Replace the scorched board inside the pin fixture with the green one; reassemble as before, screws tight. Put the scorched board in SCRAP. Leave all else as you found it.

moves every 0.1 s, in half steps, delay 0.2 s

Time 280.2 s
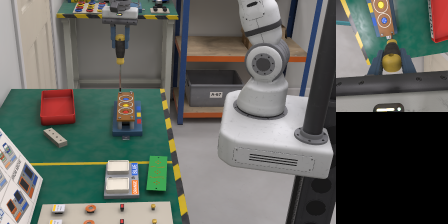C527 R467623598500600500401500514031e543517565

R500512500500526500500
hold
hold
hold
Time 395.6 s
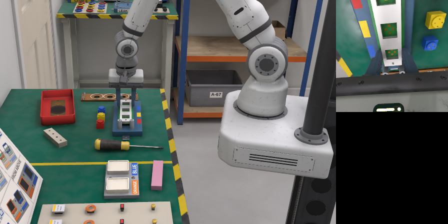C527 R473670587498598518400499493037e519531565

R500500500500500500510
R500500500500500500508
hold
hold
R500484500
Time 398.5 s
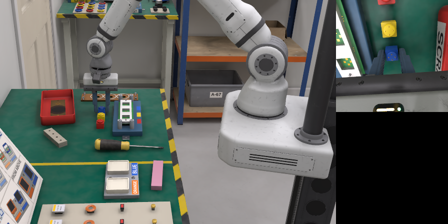C527 R452676585500600500400500493028e507542569

R502500499500500500494
hold
R500496500500500500494
R500472500
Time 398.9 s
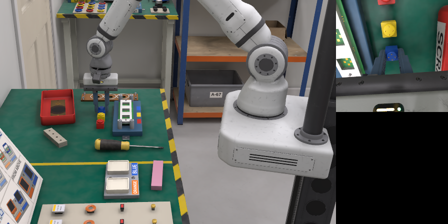C527 R452676584500600500400500493023e507542569

R501442502
R507416500
R518410501
R551436505
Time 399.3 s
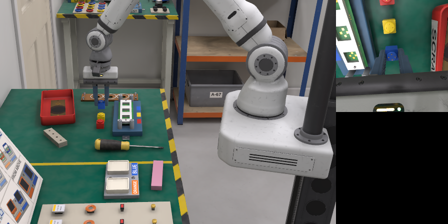C527 R452667585500600500400500493023e510539568

R582472509
R592506509
R578526507
R545542504
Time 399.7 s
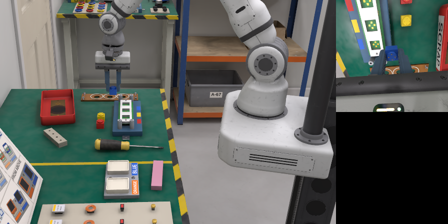C527 R464656586499600500400499493023e523528567

R516546501
R500532500
hold
hold
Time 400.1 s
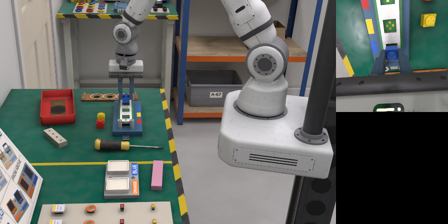C527 R473665586500600500400500493023e523528569

hold
R500500500
hold
R502500499500502500500
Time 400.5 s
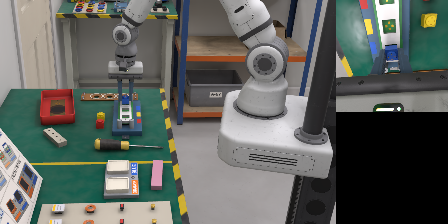C527 R473665586500600500400500493023e522529569

R502504499
R500508500
R500510500
R500510500
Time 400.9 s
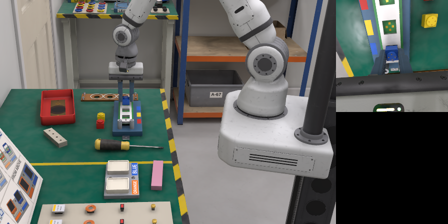C527 R473666586500600500400500494023e522529569

R500510500
R500510500
hold
hold
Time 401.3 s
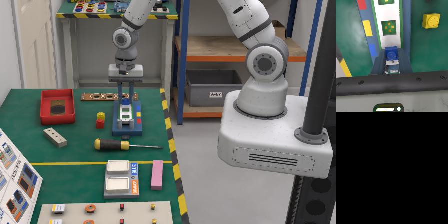C527 R473668586500600500400500494023e521530570

R500500500
hold
hold
R500500500
R500500500500500500511
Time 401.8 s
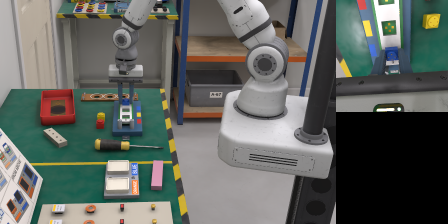C527 R473668586500600500400500494023e521530570

hold
hold
hold
hold
hold
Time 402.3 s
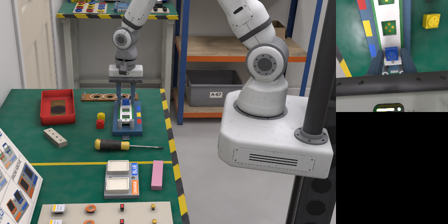C527 R473668586500600500400500494034e521530570

R500488500
R499462498
R486448488
R455458466
R426478451
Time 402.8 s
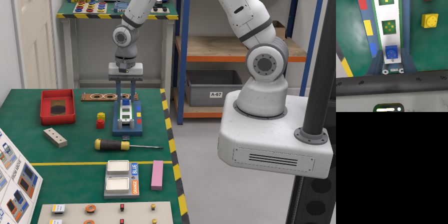C527 R472665586500600500400500494034e523529569

R414494442
R426510448
R454534469
R480542487
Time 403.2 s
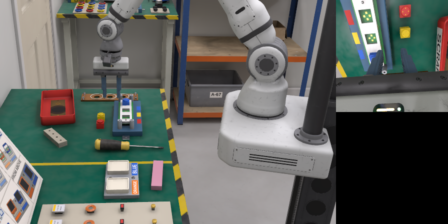C527 R459659577500600500400500494034e520530563

R496526498
hold
R501500502
hold
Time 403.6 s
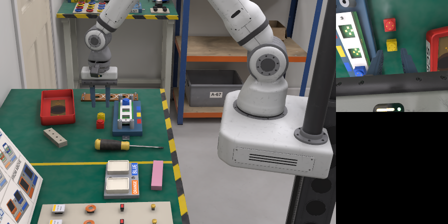C527 R453666573500600500400500494034e513535561

hold
R502522499
R500542497
R499550498500498500500
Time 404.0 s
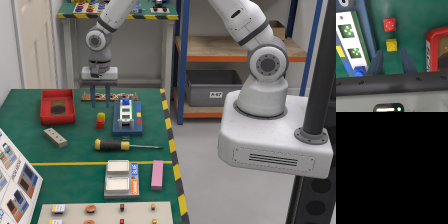C527 R453666573500600500400500494034e513535562

R499540498
R500522500
hold
hold
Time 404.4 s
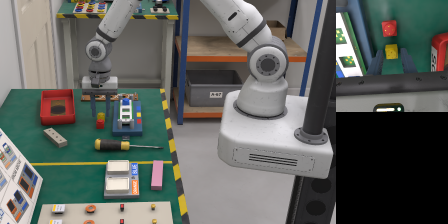C527 R453675573500600500400500493034e508540562

hold
hold
R502500499500500500494
hold
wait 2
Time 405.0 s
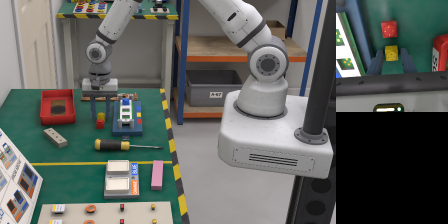C527 R453676573500600500400500493034e507541562

R500500500500500500494
hold
R500500500500500500494
hold
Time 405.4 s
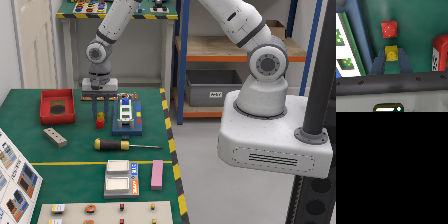C527 R453676572500600500400500493024e507541562

R500494500500500500494
R500472500
R501444502
R507418502
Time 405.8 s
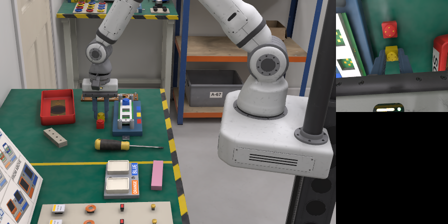C527 R453675572500600500400500493023e507540562

R517410502
R550436503
R582472506
R592506509
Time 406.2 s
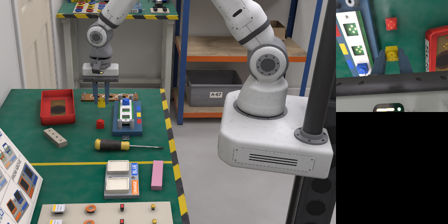C527 R454660573500600500400500493023e517532561

R579526509
R545542504
R516546501
R502532499
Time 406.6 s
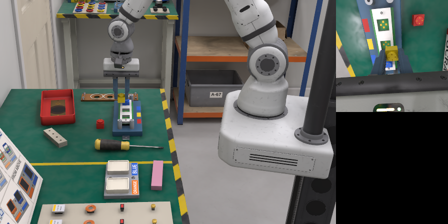C527 R472659574500600500400500493023e526525562

hold
hold
hold
hold
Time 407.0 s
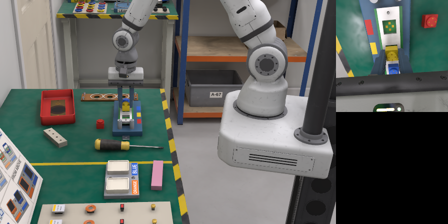C527 R474666574500600500400500493023e523528563

hold
R500500500
R498504501
R500508500
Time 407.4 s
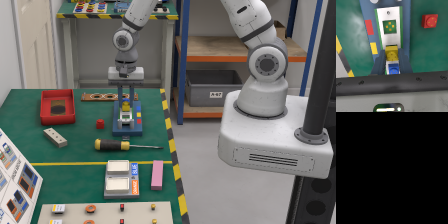C527 R474665574500600500400500493023e523527563

R500510500
R500512500
R500510500
R500508500
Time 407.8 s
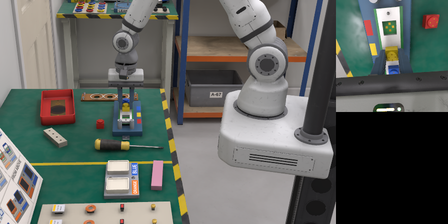C527 R474667574500600500400500493023e522528563

R500506500
hold
hold
R500500500
hold
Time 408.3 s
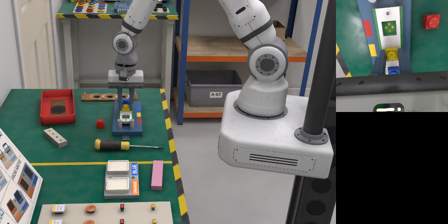C527 R473668574500600500400500493023e521529563

hold
R500500500
R500500500500500500511
hold
hold
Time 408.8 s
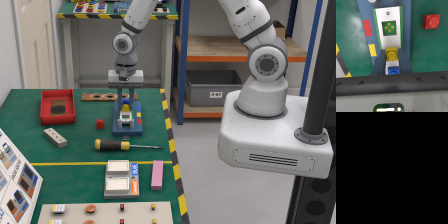C527 R473668574500600500400500493023e521529563

hold
R500490500
R499464498
R487446490
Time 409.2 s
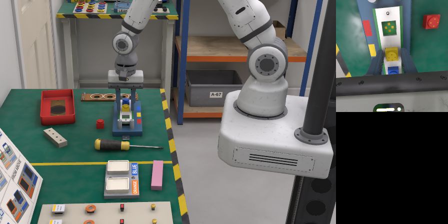C527 R473668574500600500400500493034e521529563

R456456468
R427478449
R411496441
R423510447
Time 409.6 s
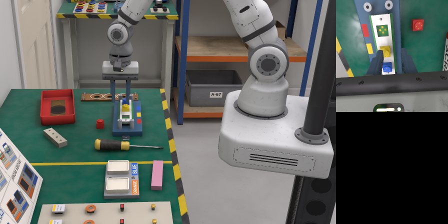C527 R467659570500600500400500493034e525526560

R456532468
R483542488
R497526500
R500508500
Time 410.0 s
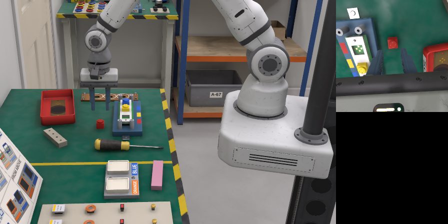C527 R454664561501600501400501493034e515532555

hold
hold
R500520500
R500542497
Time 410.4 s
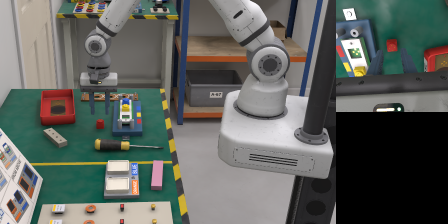C527 R454666561500600500400500493034e513534555

R499550498
R499540498
R500522500
hold
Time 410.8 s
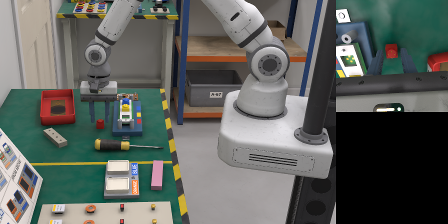C527 R454674561500600500400500493034e509538555

hold
hold
R503500500500500500494
hold
R500500500500500500494
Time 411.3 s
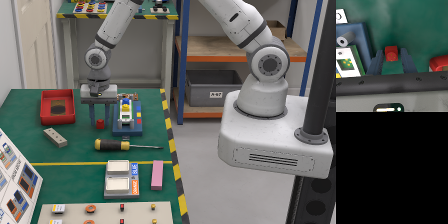C527 R454676561500600500400500493034e507540556

R500498500500500500494
R500498500500500500494
R500500500500500500494
R500500500
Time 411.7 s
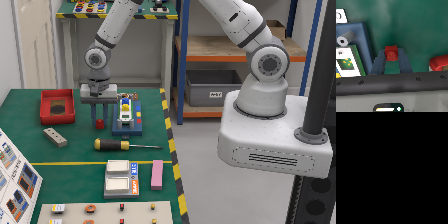C527 R454676561500600500400500493024e507540556

R500500500500500500494
R500484500
R500456500
R504428499
R510410500
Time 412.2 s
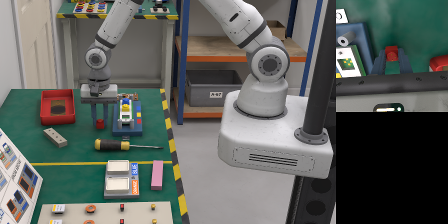C527 R454675561500600500400500493023e508539556

R532422503
R568454507
R589490509500502500500
R589516509
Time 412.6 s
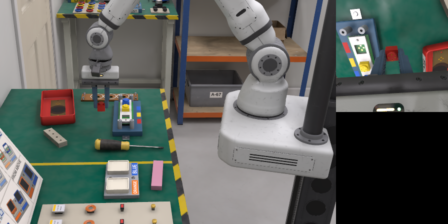C527 R457658561500600500400500493023e519529555

R564536505
R530548503
R506540501
R500520500
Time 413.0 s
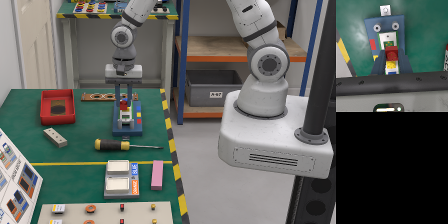C527 R474660562499600500400499494023e527524556

hold
hold
hold
hold
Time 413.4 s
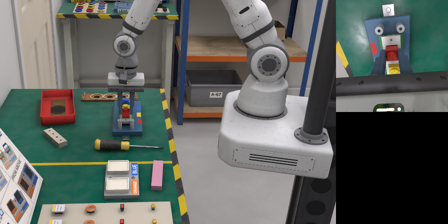C527 R475665562500600500400500494023e523526556

R498500501
R498502501500498500500
R500506500
R500510500
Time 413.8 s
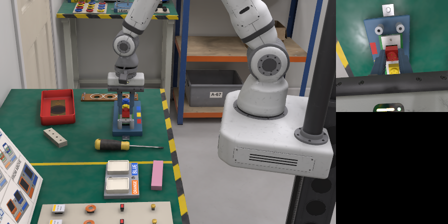C527 R474666563500600500400500493023e523527556

R500510500
R500510500
R500510500
R500508500
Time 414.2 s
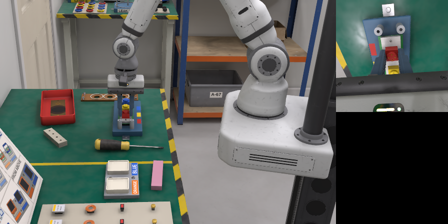C527 R474667563500600500400500493023e522528556

R500500500
hold
hold
hold
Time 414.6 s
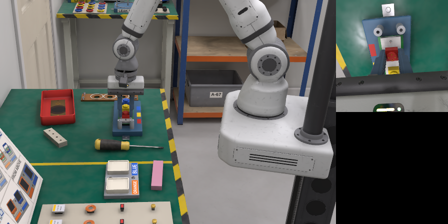C527 R474668563500600500400500493023e521528557

hold
hold
R500500500500500500540
R500500500500500500540
R500500500500500500540
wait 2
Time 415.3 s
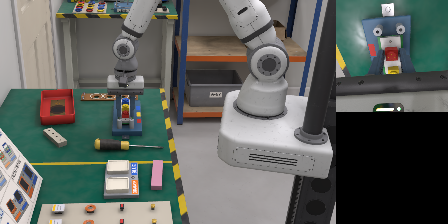C527 R474668563500600500400500493034e521528557

hold
hold
hold
R500496500
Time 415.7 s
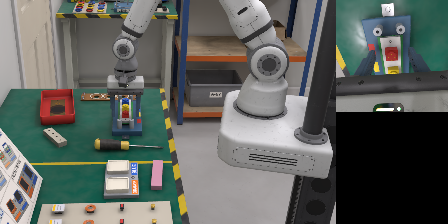C527 R474668563500600500400500493065e521528557

R500472503
R497446510500494500500
R487448540500466500500
R475470576500436500500
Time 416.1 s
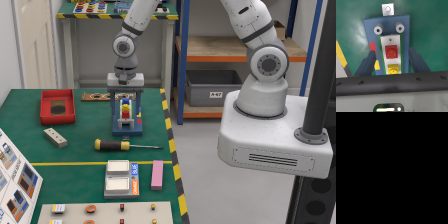C527 R474664563500600500400500492065e522527556

R466490598500420500500
R464498602502414499500
R465498601503412500500
R466500602503414500500
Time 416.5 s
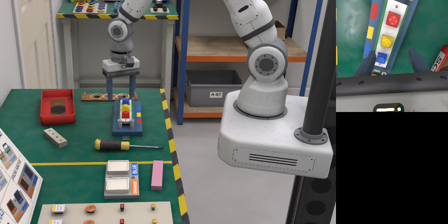C527 R468659579499600499414499448065e526526563

R466500602502414499500
R464500602502414499500
R466508598500416500500
R470520590501424502500
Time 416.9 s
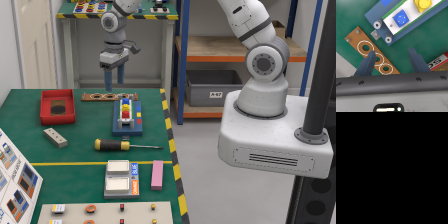C527 R461659601500600499462499407065e521531574

R480538557501450502500
R491550522503480500500
R498536501
hold
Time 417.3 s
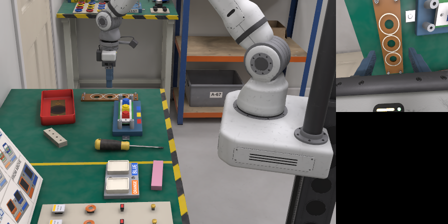C527 R456665616500600499506499400065e516540584

R502500499
R500500500500500500500
R500500500
R500502500
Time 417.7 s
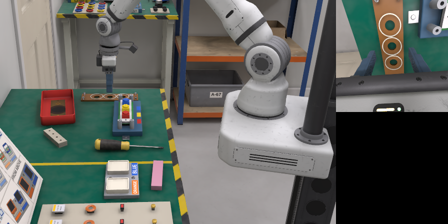C527 R456668616500600500507500400065e514542585

R500518500
R500540500
R500548500
R500542500
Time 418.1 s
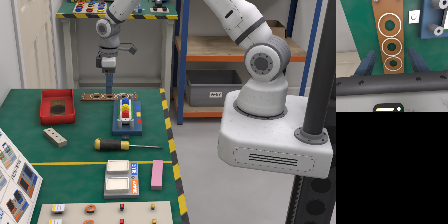C527 R456671616500600500507500400065e513543585

R500524500
hold
hold
hold
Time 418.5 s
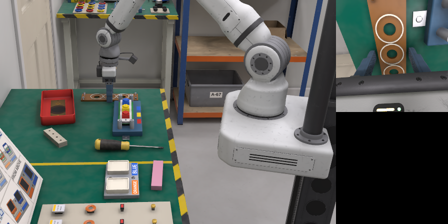C527 R456678616500600500507500400065e509548587

R500500500500500500493
hold
hold
R500498500500500500493
hold
